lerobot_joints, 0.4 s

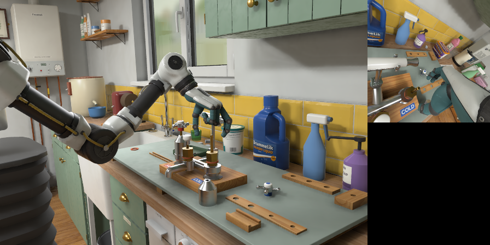R joints 42 -6 86 -37 -103 43, 564 -275 219, 1 0 -100, 55 -83 0, 66, tips 15 6 124, 24 87 125, 6 87 125, -10 40 66, -21 39 60. Torso joints 455. Base. Camera -80 -934 416, 63 76 -18, 77 -64 -4
{"j1.pos": 42.4, "j2.pos": -6.0, "j3.pos": 86.0, "j4.pos": -36.9, "j5.pos": -103.5, "j6.pos": 42.7, "grip.pos": 69, "thumb_x.pos": 14.8, "thumb_y.pos": 6.0, "thumb_z.pos": 124.4, "index_x.pos": 23.8, "index_y.pos": 87.4, "index_z.pos": 125.2, "middle_x.pos": 6.2, "middle_y.pos": 87.3, "middle_z.pos": 125.0, "ring_x.pos": -9.9, "ring_y.pos": 40.0, "ring_z.pos": 66.0, "little_x.pos": -21.4, "little_y.pos": 39.0, "little_z.pos": 59.5, "t1.pos": 455.4, "forward.pos": 0.0, "left.pos": 0.0, "turn_left.pos": 0.0}

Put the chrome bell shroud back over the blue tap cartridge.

{"j1.pos": 29.2, "j2.pos": 0.1, "j3.pos": 95.6, "j4.pos": -34.7, "j5.pos": -104.5, "j6.pos": 50.6, "grip.pos": 69, "thumb_x.pos": 14.9, "thumb_y.pos": 6.1, "thumb_z.pos": 124.4, "index_x.pos": 24.4, "index_y.pos": 88.0, "index_z.pos": 124.8, "middle_x.pos": 6.1, "middle_y.pos": 87.4, "middle_z.pos": 125.0, "ring_x.pos": -9.9, "ring_y.pos": 40.1, "ring_z.pos": 65.5, "little_x.pos": -21.3, "little_y.pos": 39.0, "little_z.pos": 60.0, "t1.pos": 455.3, "forward.pos": 0.0, "left.pos": 0.0, "turn_left.pos": 0.0}
